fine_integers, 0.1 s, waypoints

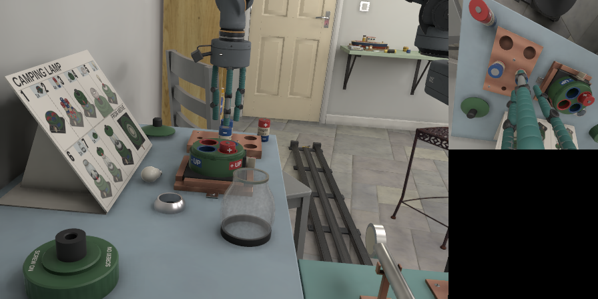R 628 -114 101, 0 0 -100, -90 43 0, 49. Camera 590 985 406, 3 -94 -34, -100 -6 7
62826,-11369,10052,16735,-26550,47,4881

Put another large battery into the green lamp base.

62839,-11700,10027,16750,-26567,104,4885
